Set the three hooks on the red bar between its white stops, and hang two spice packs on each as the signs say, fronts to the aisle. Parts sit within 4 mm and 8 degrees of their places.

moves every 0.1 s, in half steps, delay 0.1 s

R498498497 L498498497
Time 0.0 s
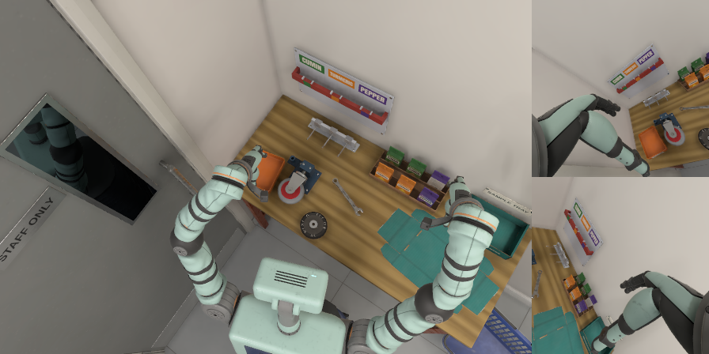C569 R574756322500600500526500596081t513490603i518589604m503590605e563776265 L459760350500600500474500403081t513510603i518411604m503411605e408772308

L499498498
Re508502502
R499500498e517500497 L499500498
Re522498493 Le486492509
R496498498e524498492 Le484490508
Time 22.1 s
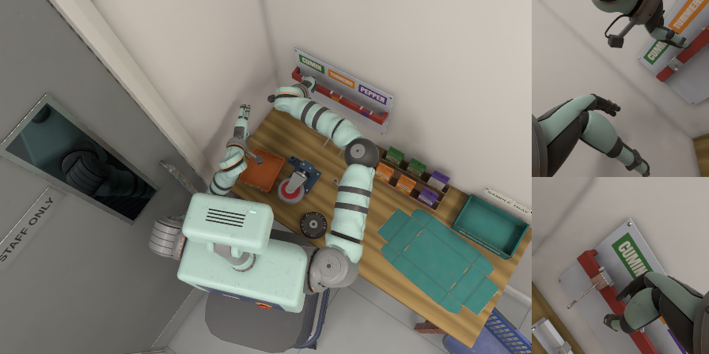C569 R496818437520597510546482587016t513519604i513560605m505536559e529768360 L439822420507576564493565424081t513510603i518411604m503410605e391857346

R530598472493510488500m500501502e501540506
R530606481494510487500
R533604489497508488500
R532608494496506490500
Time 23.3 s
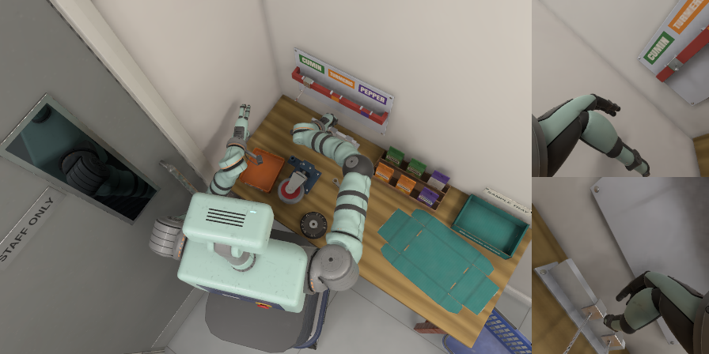C569 R512871433533594502552480583017t513519604i513560605m505537562e526798361 L439822420507576564493565424081t513510603i518411604m503410605e392857346

hold
hold
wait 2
R501504497e493502500
R502516499e488508500
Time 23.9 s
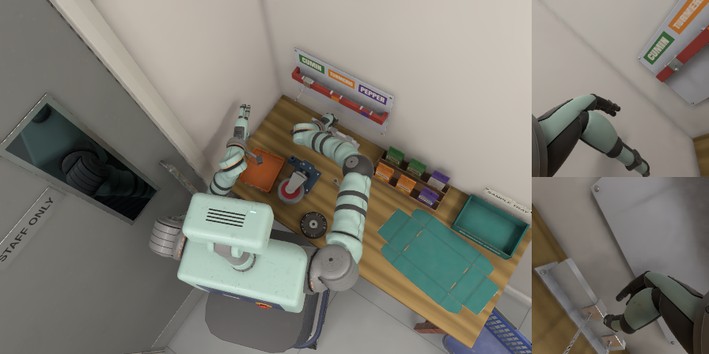C569 R512871433533594502552479583017t513519604i513560605m505537562e526798361 L439822420507576564493565424081t513510603i518411604m503410605e392857346

R501524502500498500500
R502528503t500502500i500498500
R503524505t500505500i500496500
R501520502i500496500
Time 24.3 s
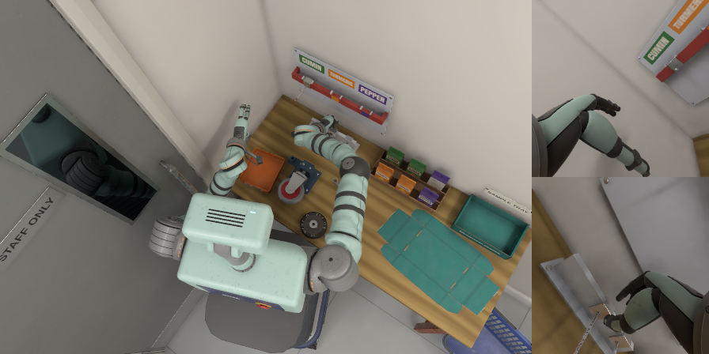C569 R512876434533594502552480583017t513519604i513560605m505537562e524801361 L439822420507576564493565424081t513510603i518411604m503410605e391857346

R500508500i500496500
R499500498t500504500i500496500
Ri500496500
R501496497t500503500i499500500
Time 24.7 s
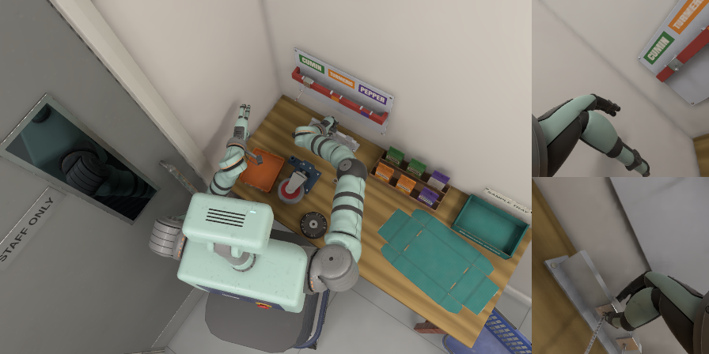C569 R512880434533594502552480583010t513524604i513556605m505537562e522804360 L439822420507576564493565424081t513510603i518411604m503410605e391857346

Rt500504500i500501500
Rt500502499i501496499
R501494497t500505498i501491498m500500498
Rt500509497i501486496m500500497
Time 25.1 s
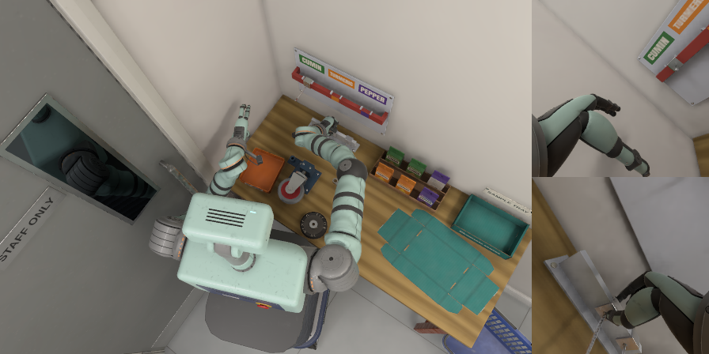C569 R512879434533594502552480583007t513526605i513556606m505537562e522804360 L439822420507576564493565424081t513510603i518411604m503410605e391857346

R499492498i501489497
R498480497m500500497
R500468496t501510497
R500452496m500500497
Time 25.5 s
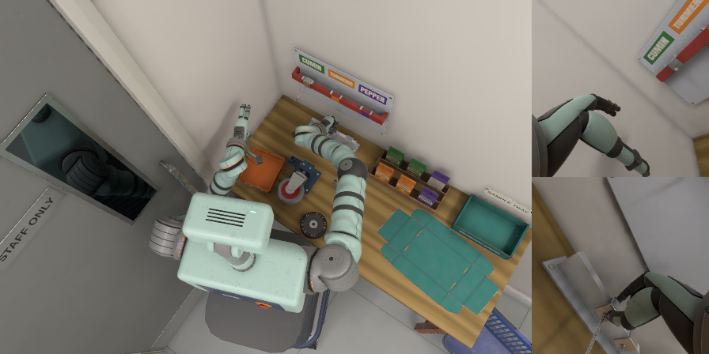C569 R512878435533594502552480583006t513526604i513553605m505537559e523803361 L439822420507576564493565424081t513510603i518411604m503410605e391857346

R499438494
R493418485e524442501
R486400478m500500498e524430501
R485388476e522426498
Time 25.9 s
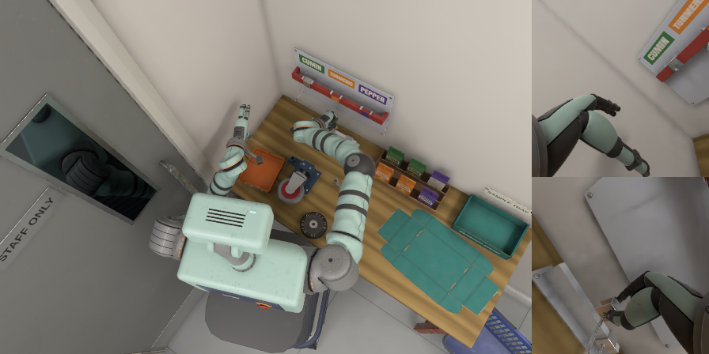C569 R512865433533594503551479583006t513526604i513553605m505537556e528793361 L439822420507576564493565424081t513510603i518411604m503410605e391857346

R489382479e522422491
R494378487m500500498e515426490
R500378496e508432490
R503378501e507438489
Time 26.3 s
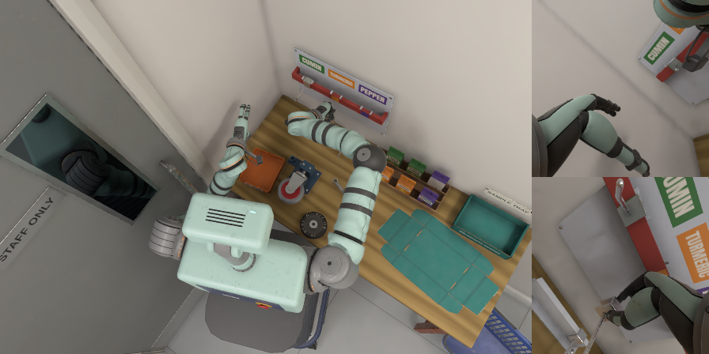C569 R509840429533594503551479583006t513526604i513553605m505537555e533776359 L439822420507576564493565424081t513510603i518411604m503410605e391857346

R504380502e505442485
R506398506500500500500e498452489
R510420512
R520448525
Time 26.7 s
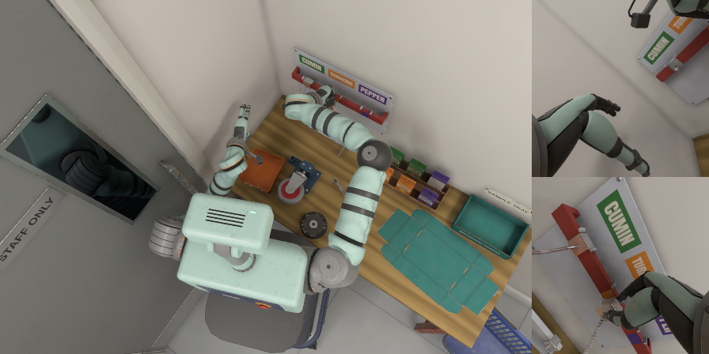C569 R510815430533594503551480583006t513526604i513553605m506537553e535763356 L439822420507576564493565424081t513510603i518411604m503410605e391857346

R526474533
R520488525
R509496511
hold
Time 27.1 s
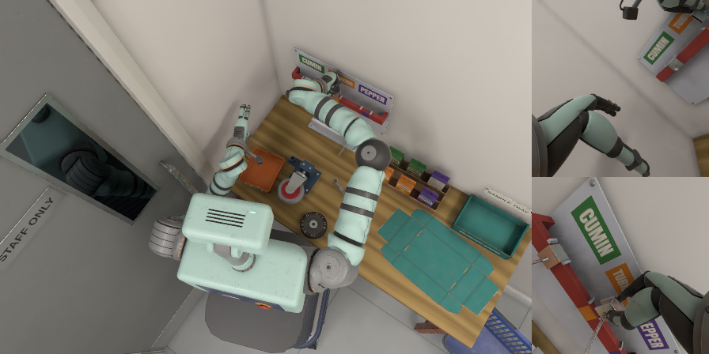C569 R514808437533594502552480583006t513526604i513553605m506537553e534762356 L439822420507576564493565424081t513510603i518411604m503410605e391857346

hold
hold
hold
hold
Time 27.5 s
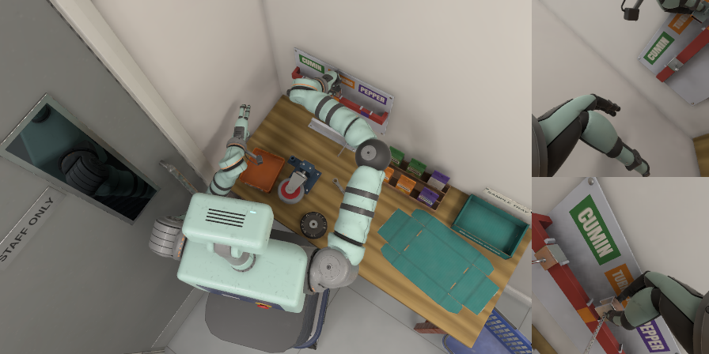C569 R515808437533594503551480583006t513526604i513553605m506537553e534763356 L439822420507576564493565424081t513510603i518411604m503410605e391857346

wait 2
R498498497
hold
R499496498
R499496498
hold
R499502498
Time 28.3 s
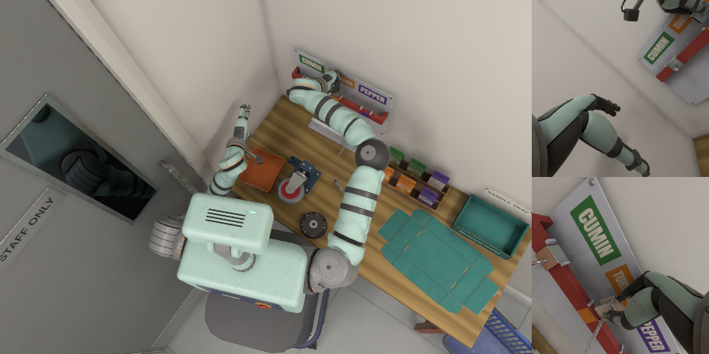C569 R514808437533594503551480583006t513526604i513553605m506537553e533763357 L439822420507576564493565424081t513510603i518411604m503410605e391857346

R500508500501498502500
R500512500
R501514497501500502500
R501516497
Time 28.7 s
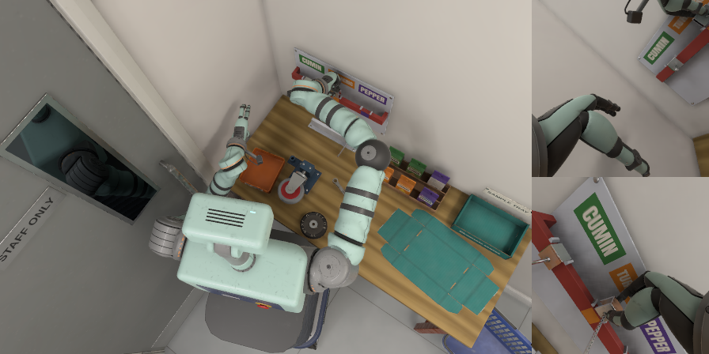C569 R514811438532595503551480584006t513526604i513553605m506537553e534764357 L439822420507576564493565424081t513510603i518411604m503410605e391857346

R501518497
R499520498
R499520498
R502518499
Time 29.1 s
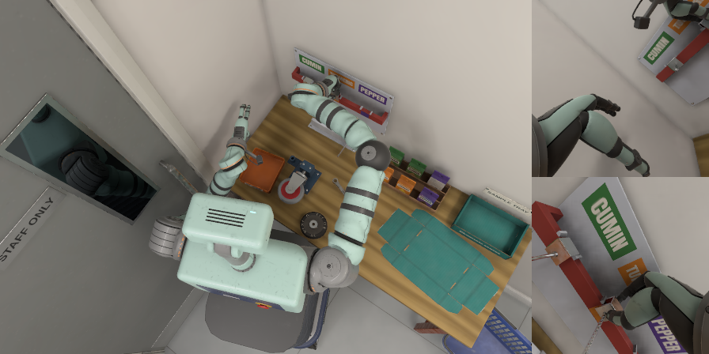C569 R514816438532595503551480583006t513526604i513553605m506537553e534767357 L439822420507576564493565424081t513510603i518411604m503410605e391857346

R501516497
R501512497
hold
hold
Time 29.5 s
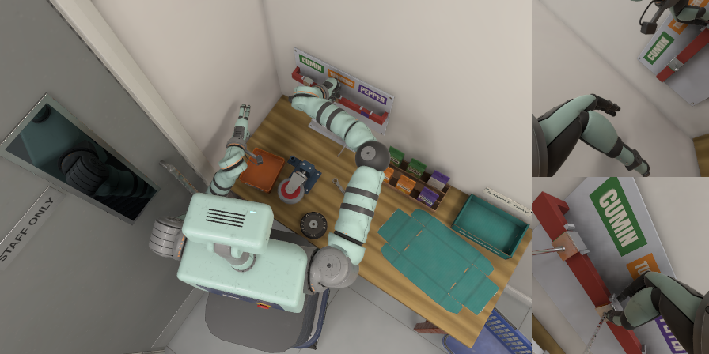C569 R515820438532595504551480583006t513526604i513553605m506537553e534769358 L439822420507576564493565424081t513510603i518411604m503410605e391857346

hold
Rt500507498i501492498m500501499
R501494497t500502499i500497499m500501500
R501484497t500499500i500501500m500499500
R500474496t500499500m500499501
R501468490t500499500i500502500
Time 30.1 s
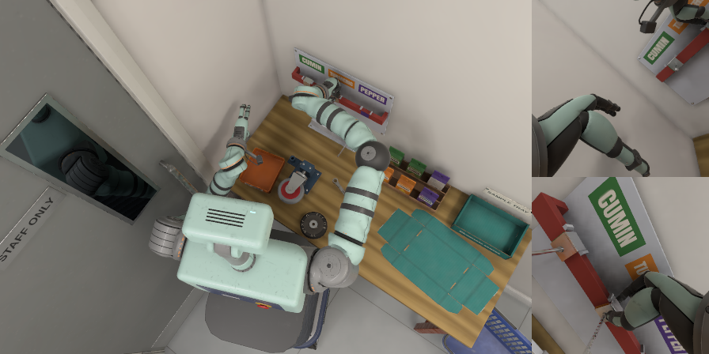C569 R515818438532595504551480584008t513525604i513554605m506538553e534768358 L439822420507576564493565424081t513510603i518411604m503410605e391857346

R503466479t500501500i500500499
R507480458t500497500i500503500
R510502437t500495500i500505500m500500503
R514520425499500498500m500500505
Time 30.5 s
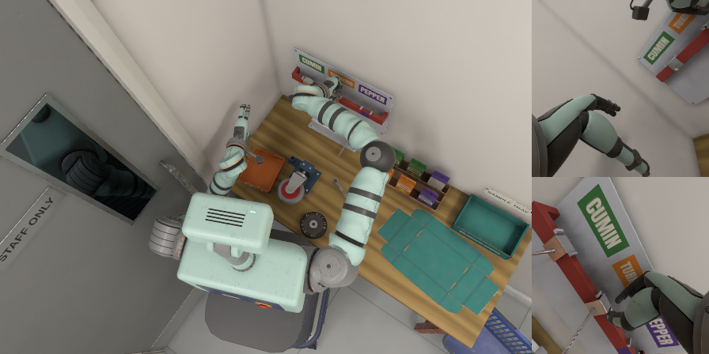C569 R516813433532595504551479583009t513525604i513555605m506537554e538764355 L439822420507576564493565424081t513510603i518411604m503410605e391857346

R515536427496502498500t500496500i500503500m500500505e535490476
R510558449494502494500m500500505
R505578473491502489500m500500504
R501596490489502486500
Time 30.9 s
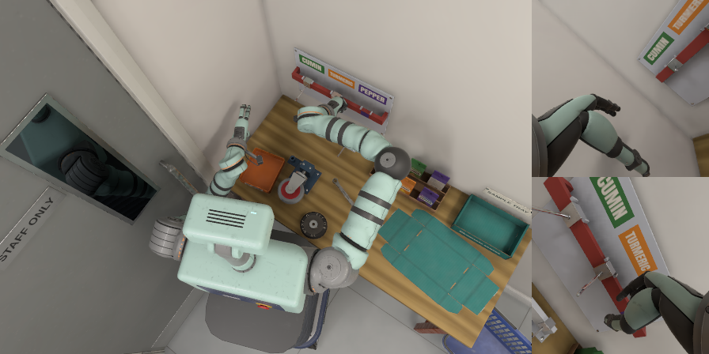C569 R519822419534594503551479584016t513519604i513560605m506536559e545763351 L440822420507576564493565424081t513510603i518411604m503410605e391857346

R501610502489502486500
R507614507493502488500
R513610509494500490500
R518604510
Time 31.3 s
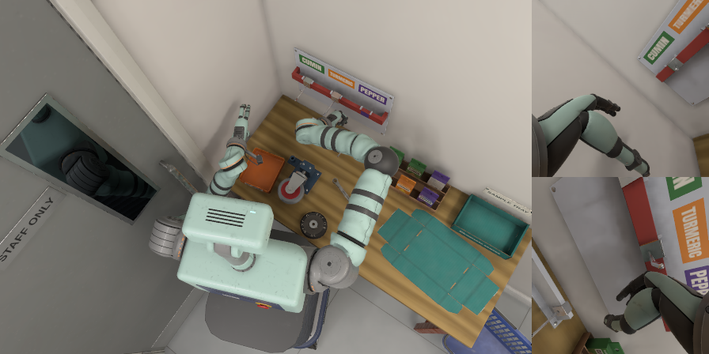C569 R520845419544590495550481584017t513519604i513560605m506536562e540777357 L439822420507576564493565424081t513510603i518411604m503410605e391857346

R522598510
R520578509
R514556508
R508530505
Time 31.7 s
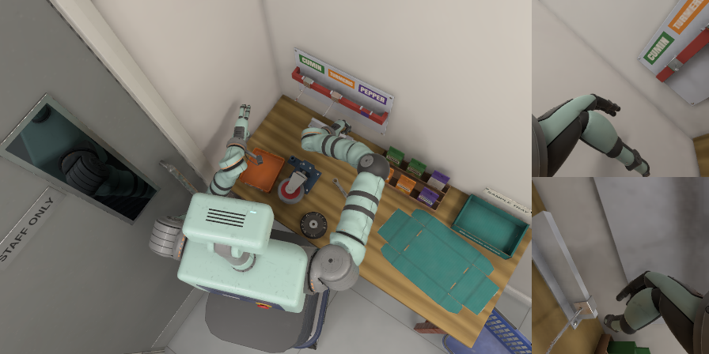C569 R524867422546589493550481585017t513519604i513560605m506536562e536792358 L439822420507576564493565424081t513510603i518411604m503410605e391857346

R503512501
hold
hold
hold
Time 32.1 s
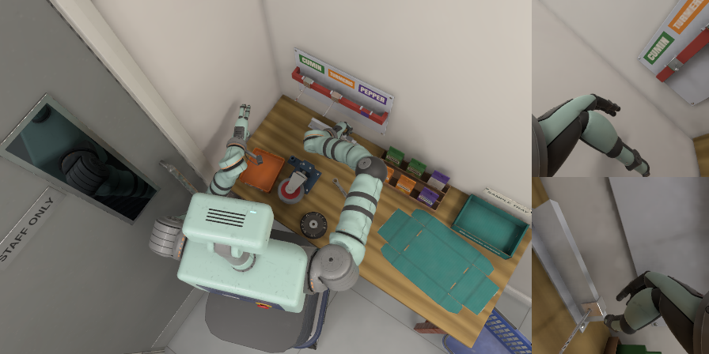C569 R525871423546589493549481585017t513519604i513560605m506536562e535796358 L439822420507576564493565424081t513510603i518411604m503410605e391857346

hold
R501506502499500498500
R502514503
R502522503
R505526504t500502500i500498500
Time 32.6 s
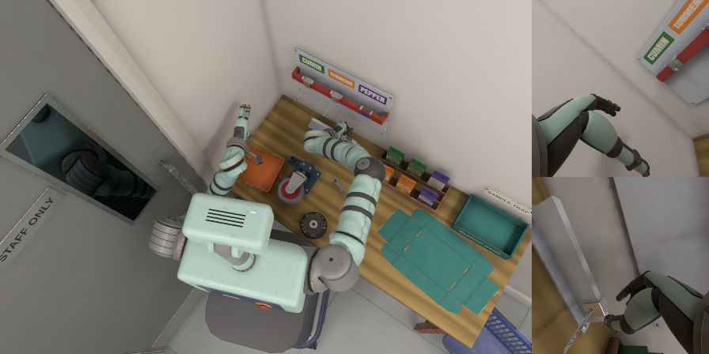C569 R526873423546588493549481585017t513519604i513560605m506536562e534797358 L439822420507576564493565424081t513510603i518411604m503410605e391857346

R504524502500498500500t500504500i500496500e485516502
R501518502i500496500
R501506502t500504500i500496500
Ri500496500
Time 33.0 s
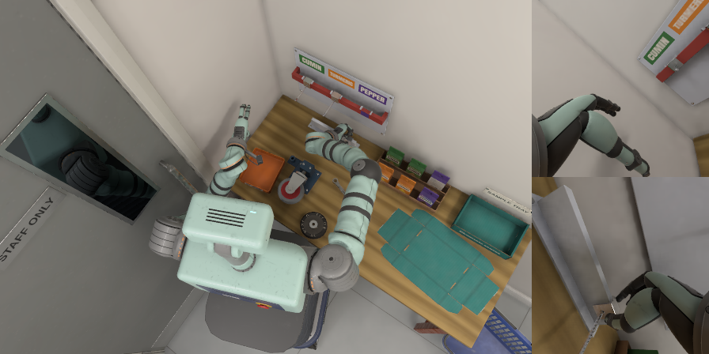C569 R527879424546588493549481585012t513522604i513558605m506536562e532801358 L439822420507576564493565424081t513510603i518411604m503410605e391857346

Rt500503500i500496500
Ri500495500
Rt500503500i501495500
Rt500502500i501497499
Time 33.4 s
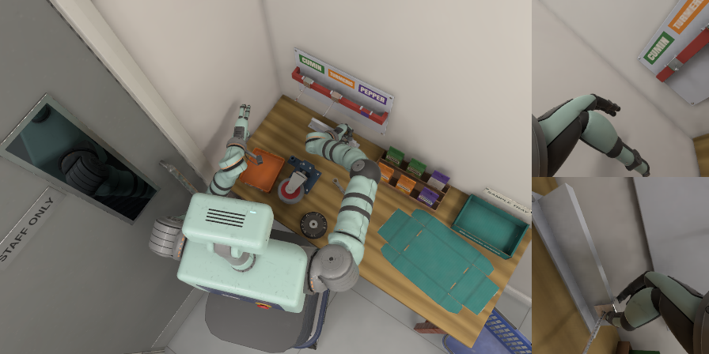C569 R527879425546588493549481585008t513524604i513554605m506536562e532801358 L439822420507576564493565424081t513510603i518411604m503410605e391857346

Rt500506499i501494498m500500498
R501494497t501510497i501491496m500500497
R501492497i501491497
R499482498t501511497i502490497m500500497
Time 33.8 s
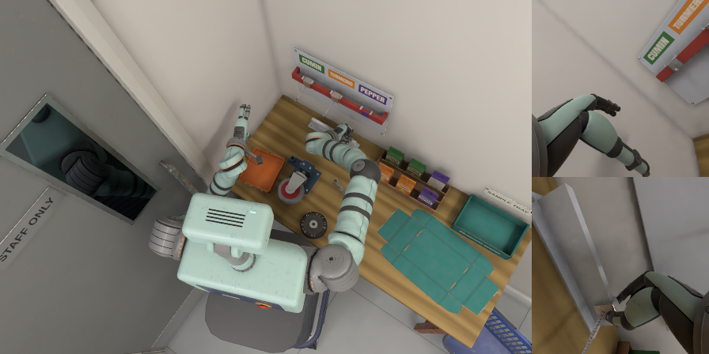C569 R527879425546588493549481585007t513525604i513553605m506537561e532801358 L439822420507576564493565424081t513510603i518411604m503410605e391857346

R499468498m500500497
R500452496
R499436491i501490497m500500497
R497416481
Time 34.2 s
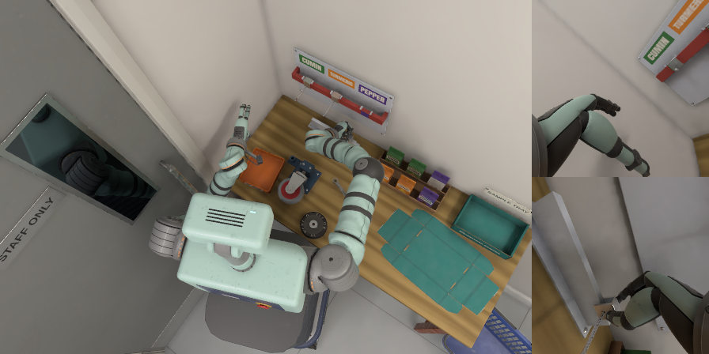C569 R527873424546588493549481585006t513526604i514552605m506537557e534797358 L439822420507576564493565424081t513510603i518411604m503410605e391857346

R496402467e531428493
R499390465m500500498e530420488
R503382467e530420481
R512380474e529422475
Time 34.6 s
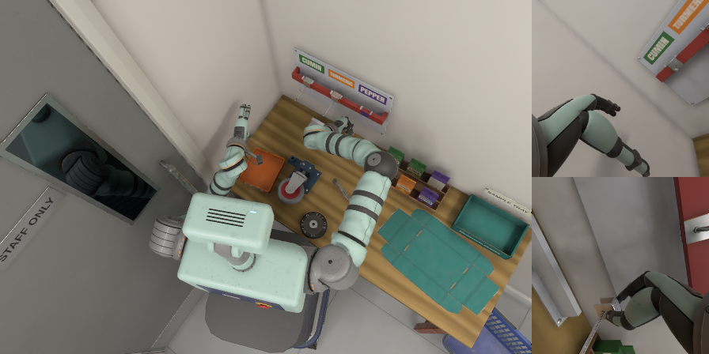C569 R526853419546588494548481585006t513526604i513552605m506537555e542781356 L439822420507576564493565424081t513510603i518411604m503410605e391857346

R517378482e526426470
R519378486m500501499e520428468
R519384488
R520398494
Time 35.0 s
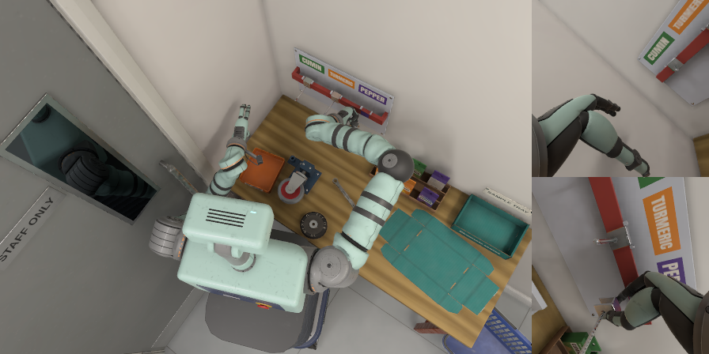C569 R530827415546589494548481585006t513526604i513552605m506537553e548764349 L439822420507576564493565424081t513510603i518411604m503410605e391857346

R522418505
R527448521
R529474531
R520488525
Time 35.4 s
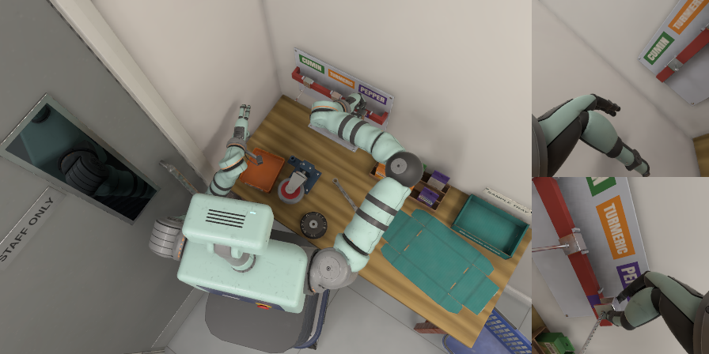C569 R535810417546588493549481585007t513526604i513552605m506538553e551757344 L439822420507576564493565424081t513510603i518411604m503410605e391857346

R508494509
R500496500
hold
hold
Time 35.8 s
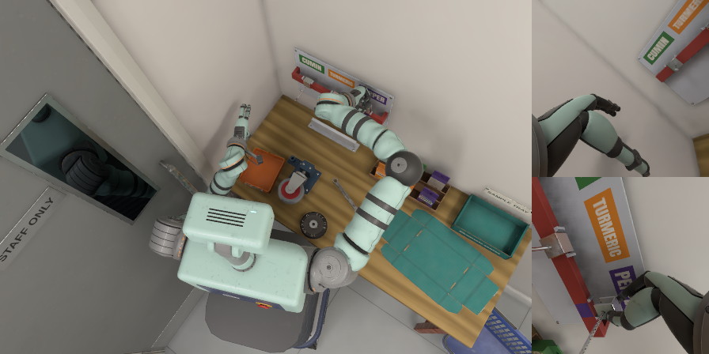C569 R538809420546588493549481585007t513526604i513552605m506538553e551758345 L439822420507576564493565424081t513510603i518411604m503410605e391857346

R499498498
hold
R501504502500502500500
R504512502500504500500
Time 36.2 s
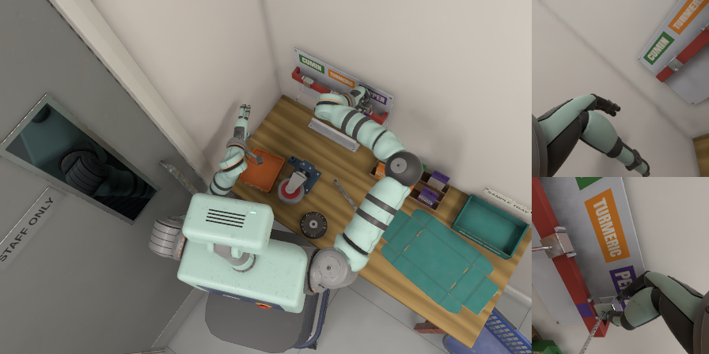C569 R538809420546588493549481585007t513526604i513552605m506538553e551758345 L439822420507576564493565424081t513510603i518411604m503410605e391857346

R503516501502504499500
R499516498
R499516498
R499518498
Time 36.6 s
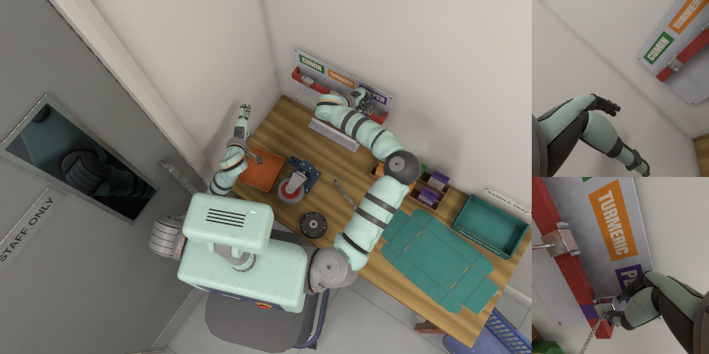C569 R538812421546588492551481584007t513526604i513552605m506538553e550760346 L439822420507576564493565424081t513510603i518411604m503410605e391857346

R499520498
R499520498
R500518500
R500516500
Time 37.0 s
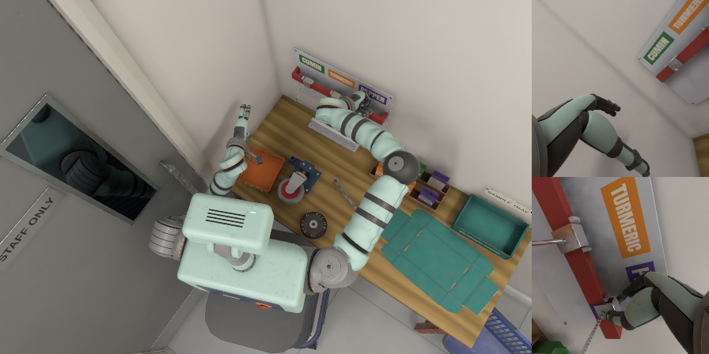C569 R538817421547588492551480584007t513525604i513552605m506538553e550762347 L439822420507576564493565424081t513510603i518411604m503410605e391857346

R501508497
R501500497
hold
hold
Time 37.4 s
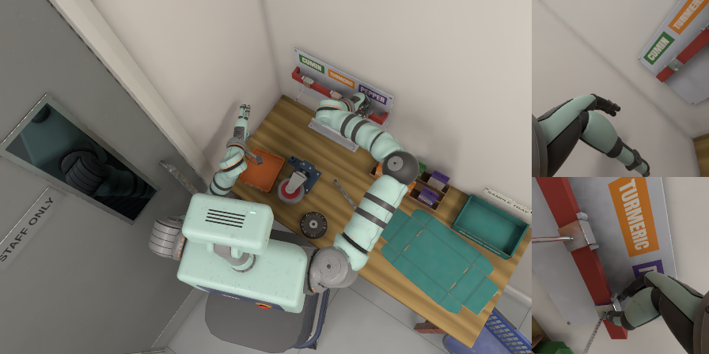C569 R538820421546588493551480584007t513526604i513552605m506538553e550764347 L439822420507576564493565424081t513510603i518411604m503410605e391857346

Rt501505499i500495499
R501494497t501500500i500500501
R501484497t500499500i500501500
R501474497t500498500i501501500
R500466486499496503500t500498500i500502499
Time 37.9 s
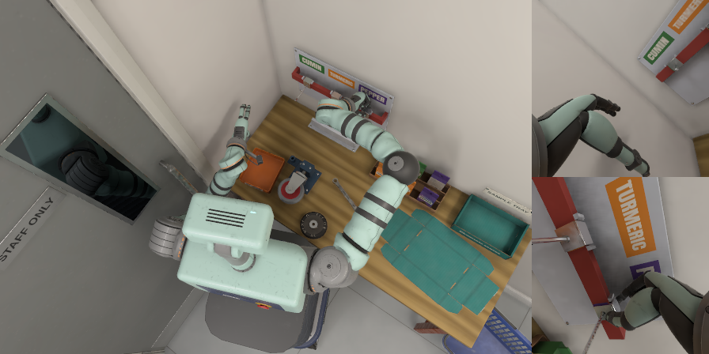C569 R539819421546588492551481584009t513524604i513554606m506538553e550763347 L439822420507576564493565424081t513510603i518411604m503410605e391857346

R500468469498490508500t500498500i500503500
R503484441499482513500t500497500i500503500
R504500412497474518500t500498500i500499499
R506510393495466522500m500499504
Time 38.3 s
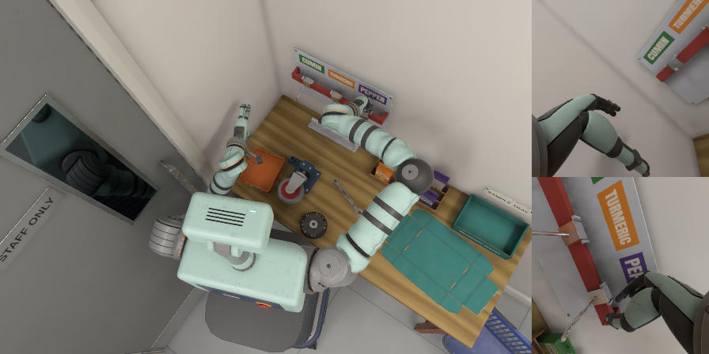C569 R539814413541591496543485589013t513522604i513558606m506538553e557760340 L439822420507576564493565424081t513510603i518411604m503410605e391857346

R507514387494464525500t500499500m500498506
R508512403495468522500i500501500m500499507
R504510427495476518500m500500505
R500506458496486512500m499501504
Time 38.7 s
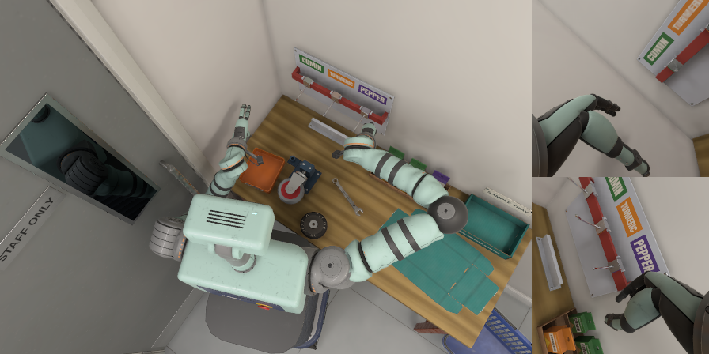C569 R540817391526597502521492598014t513521604i513558605m506536559e573761316 L440822420507576564493565424081t513510603i518411604m503410605e391857346

R497500483
R497498495498498501500
Rm500500501
hold
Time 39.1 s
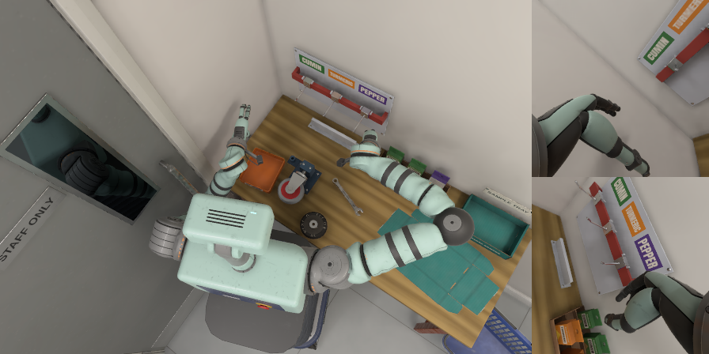C569 R540818387522598502516495598014t513520604i513558605m505537562e576762309 L439822420507576564493565424081t513510603i518411604m503410605e391857346

hold
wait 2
R496496498
hold
hold
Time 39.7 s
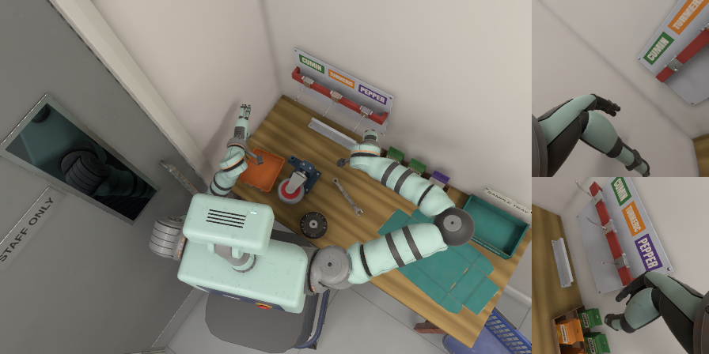C569 R540818387522598501517495598014t512520604i513558605m505536562e576762308 L440822420507576564493565424081t513510603i518411604m503410605e391857346

hold
Rt500496501i500505502m500500504
Rt500487502i500515502m499504519
Rt500477501i502521501m498524537
Rt500474498i502522498m498544538
Rt500480497i502517497m499545525
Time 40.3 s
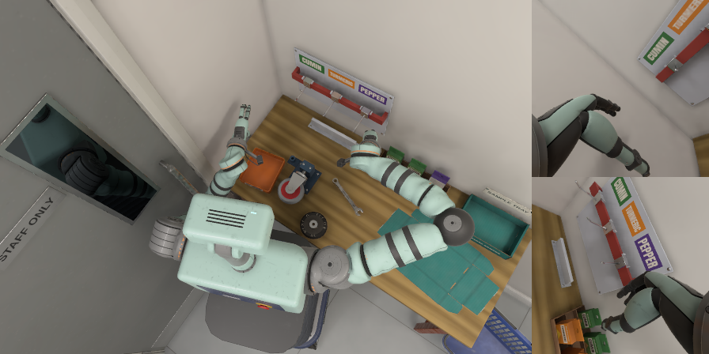C569 R540818387522598502517495598034t512509606i513572607m504539581e576762308 L440822420507576564493565424081t513510603i518411604m503410605e391857346

Ri503510498m500531509
Ri503505499m500518501
Rm500509499
hold
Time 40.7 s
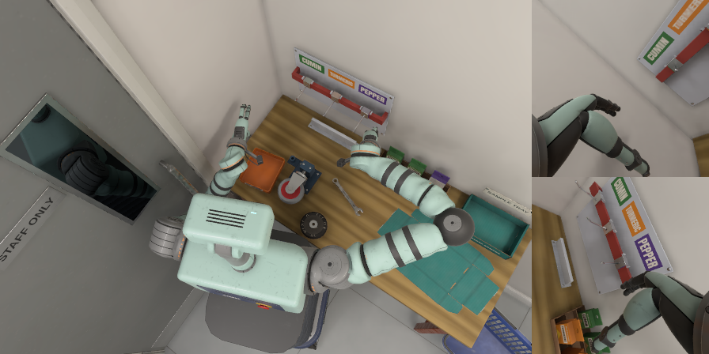C569 R540818387522598502517495598081t512490603i517589604m503585606e576762308 L440822420506576564493565424081t513510603i518411604m503410605e391857346

R497496499
R497494507506500501500
R498490515512498504500
R500484526520498506500e501500494
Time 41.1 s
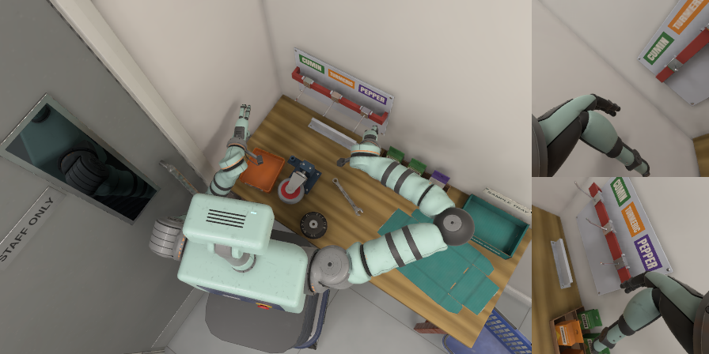C569 R540818388521598503517493598081t512490603i518589604m503590605e576762308 L440822420507576564493565424081t513510603i518411604m503410605e391857346

R499476536529496508500e502498492
R493468542537492510500e505508490
R491460546542486511500e508512486
R490454544545480512500e507508481
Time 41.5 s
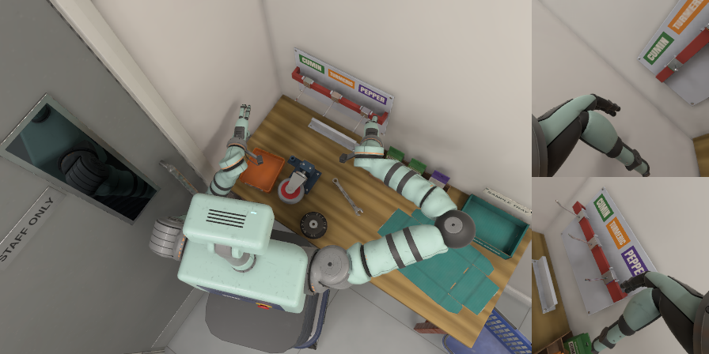C569 R540813396515596524514474596081t512490603i518589604m503590605e577762307 L440822420507576564493565424081t513510603i518411604m503410605e391857346

R483450537546472509500e508508479
R475450525544464506500e506510480
R470456512538458504500e508512476
R465470496531452500500e507512477
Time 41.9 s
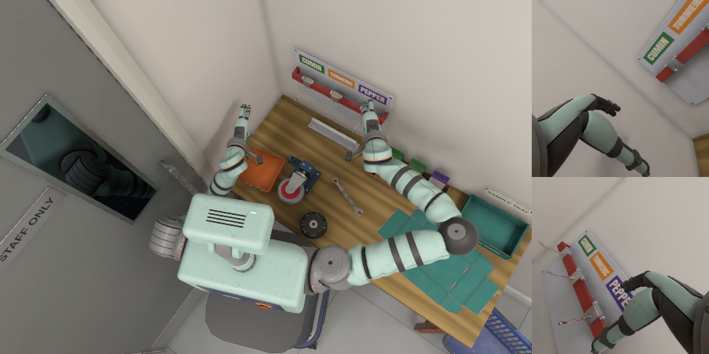C569 R536803406500583555498445583081t512490603i518589604m503590605e578764302 L440822420507576564493565424081t513510603i518411604m503410605e391857346

R464488480521448492500e507510474
R466508465509446485500e505510478
R475528452498448478500e503508479
R485550443487450472500e503508479
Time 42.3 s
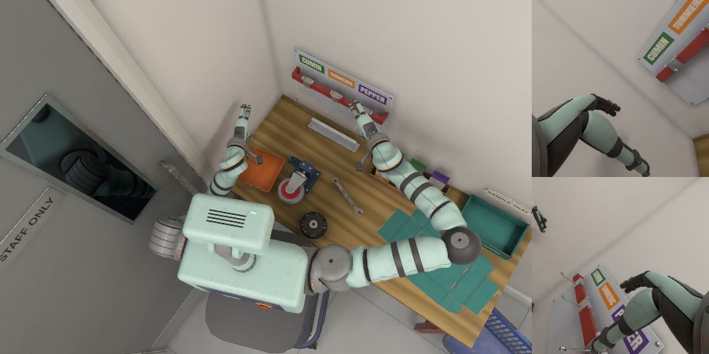C569 R528800403480574564466434567081t512490603i518589604m503590605e579766297 L440822420507576564493565424081t513510603i518411604m503410605e391857346

R501562438480456468500e503506479
R521572435472466463500e502504480
R535574435468474464500e501502483
R544570439468482464500e500502486
